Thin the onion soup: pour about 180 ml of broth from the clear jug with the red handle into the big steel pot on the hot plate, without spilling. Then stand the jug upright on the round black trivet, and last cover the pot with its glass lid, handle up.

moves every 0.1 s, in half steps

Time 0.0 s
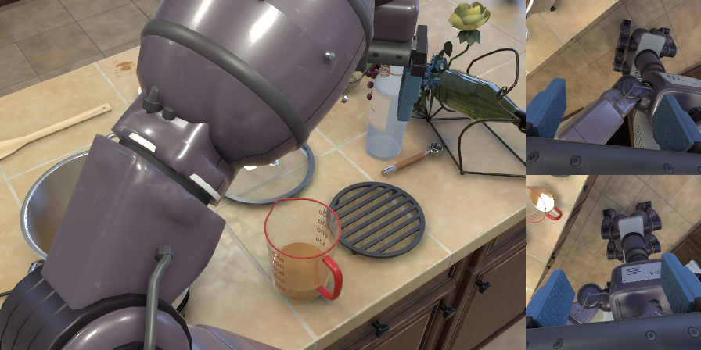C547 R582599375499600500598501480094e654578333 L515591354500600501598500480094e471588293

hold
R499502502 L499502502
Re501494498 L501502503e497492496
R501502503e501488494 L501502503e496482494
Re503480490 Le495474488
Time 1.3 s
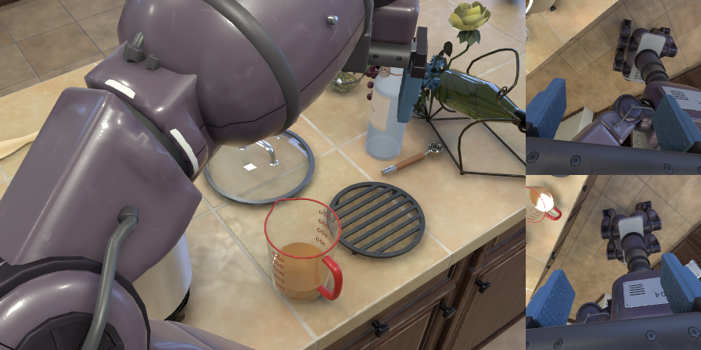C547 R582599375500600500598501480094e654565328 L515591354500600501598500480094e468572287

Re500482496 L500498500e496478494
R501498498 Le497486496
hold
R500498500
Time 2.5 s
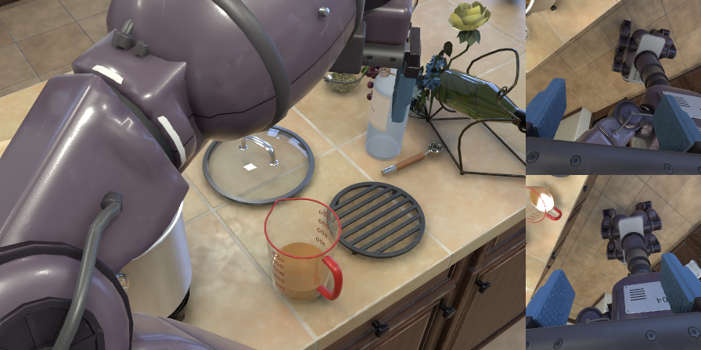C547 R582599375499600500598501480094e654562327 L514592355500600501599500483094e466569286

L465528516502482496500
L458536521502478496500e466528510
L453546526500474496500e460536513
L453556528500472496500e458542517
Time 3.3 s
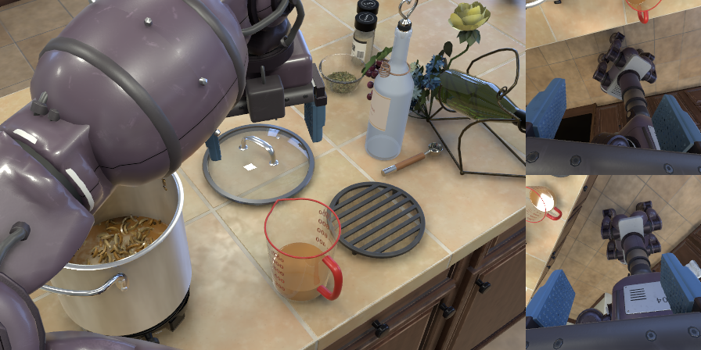C547 R582599375499600500598501480094e654562327 L496615366506600502598494521094e449586292

L482600536495472497500e462562544
L494602535494472499500e466562550
L508604533496474500500e470562555
L520606528497478501500e478560558
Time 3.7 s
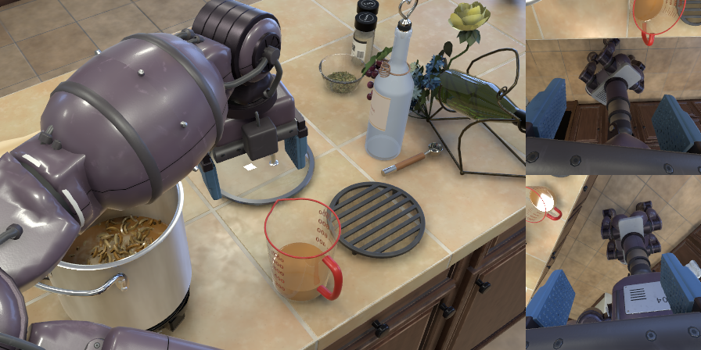C547 R582599375499600500598501480094e654562327 L495636373507600500591494541094e442599302

L530604524496482503500e485558562
L540598522496486503500
L547594517498488504500
L551588510498490504500e504542564
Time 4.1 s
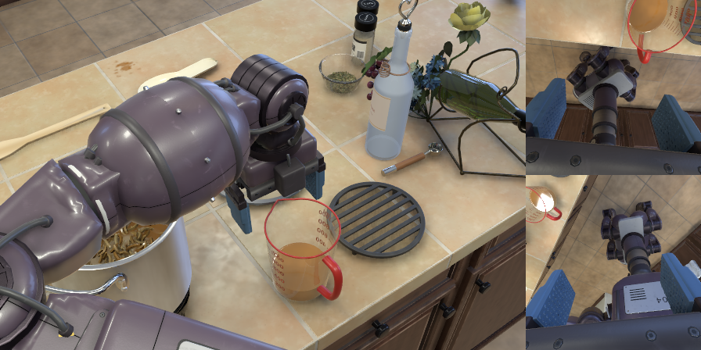C547 R582599375499600500598501480094e654562327 L502657378505600498586496551094e440611316

L554578504500492504500e509532563
L559572503500494504500e514528565
L559568498500496504500e516528562
L549554496501496503500e514520547
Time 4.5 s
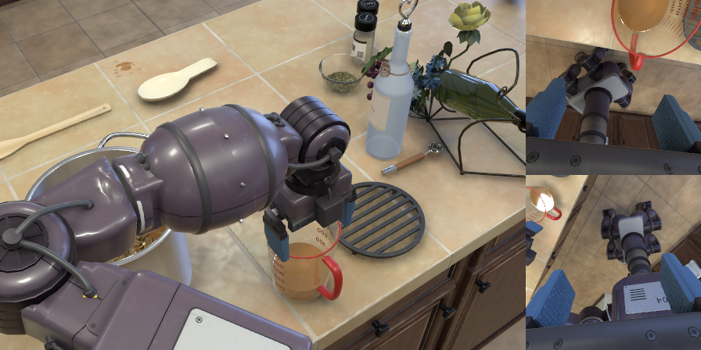C547 R582599375499600500598501480094e654562327 L514673379502600498584499555094e443617329

L542544492504498502500e519516543
L538536490504500502500e517512538
L533530492e517510533
L525524495501500503500e512506526
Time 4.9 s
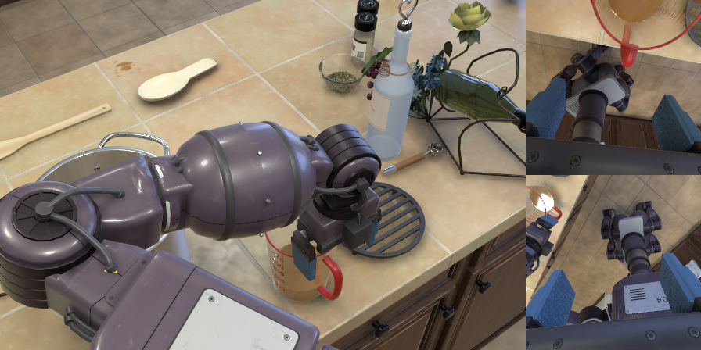C547 R582599375499600500598501480094e654562327 L522681377501600500583500556094e446620338

L516516495e511502519
L509508496
hold
hold
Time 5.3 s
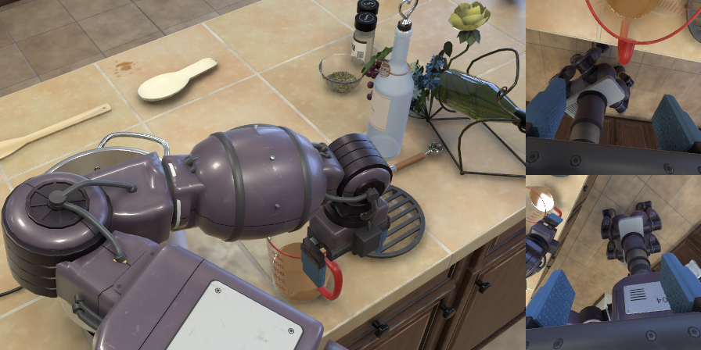C547 R582599375499600500598501480094e654562327 L524683377500600500583500556094e447621340

hold
L498524508502500501460
L499548515504500502460
L499574524505500503460
